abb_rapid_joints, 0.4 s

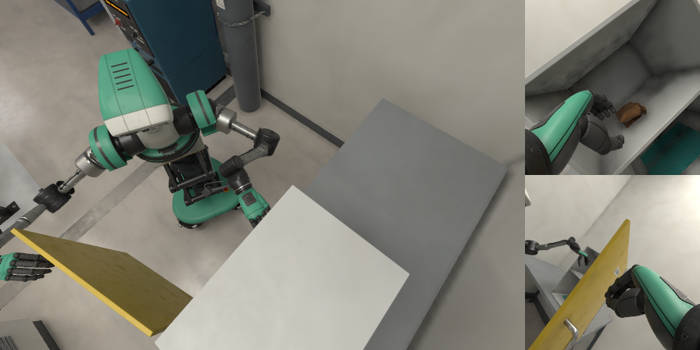R joints 56 69 0 73 144 -88 -53, 479 -407 1199, 32 73 -61, 25 55 80, 0, tips 15 43 123, 21 53 126, 4 51 124, -13 51 122, -28 53 109. L joints 85 42 -38 104 29 -83 41, 651 230 1184, 57 7 -82, -81 -9 -58, 45, tips 15 -17 124, 21 -77 125, 4 -77 125, -12 -77 122, -28 -79 109. Torso joints 189. Base. Camera 819 210 1993, -39 12 -91, 39 92 -5
T_ROB_R: MoveAbsJ [56.0,69.4,0.2,72.7,143.6,-87.6,-52.9], vmax, fine, tool0;
T_ROB_R: g_MoveTo 0.0;
T_ROB_R: Set_thumb [14.9,43.0,123.1];
T_ROB_R: Set_index [21.5,52.6,126.0];
T_ROB_R: Set_middle [4.1,50.6,124.4];
T_ROB_R: Set_ring [-12.7,50.9,121.8];
T_ROB_R: Set_little [-27.6,53.1,109.3];
T_ROB_L: MoveAbsJ [85.2,42.2,-37.6,104.5,29.1,-83.3,40.8], vmax, fine, tool0;
T_ROB_L: g_MoveTo 44.6;
T_ROB_L: Set_thumb [14.5,-17.1,124.1];
T_ROB_L: Set_index [21.0,-76.8,125.3];
T_ROB_L: Set_middle [3.7,-76.6,125.3];
T_ROB_L: Set_ring [-12.3,-77.3,121.7];
T_ROB_L: Set_little [-27.5,-79.5,109.5];
Set_torso [189.3];
Set_base [0.0,0.0,0.0];

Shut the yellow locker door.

T_ROB_R: MoveAbsJ [51.3,58.9,15.5,80.2,131.6,-89.5,-44.1], vmax, fine, tool0;
T_ROB_R: g_MoveTo 0.2;
T_ROB_R: Set_thumb [15.6,45.4,122.3];
T_ROB_R: Set_index [21.0,49.9,124.5];
T_ROB_R: Set_middle [4.2,50.2,124.2];
T_ROB_R: Set_ring [-12.6,50.9,121.7];
T_ROB_R: Set_little [-27.6,53.0,109.2];
T_ROB_L: MoveAbsJ [83.8,44.8,-36.2,109.3,30.7,-86.3,42.3], vmax, fine, tool0;
T_ROB_L: g_MoveTo 46.0;
T_ROB_L: Set_thumb [14.7,-16.9,124.2];
T_ROB_L: Set_index [21.0,-76.9,125.3];
T_ROB_L: Set_middle [3.7,-77.6,125.3];
T_ROB_L: Set_ring [-12.3,-77.5,121.7];
T_ROB_L: Set_little [-27.5,-79.7,109.4];
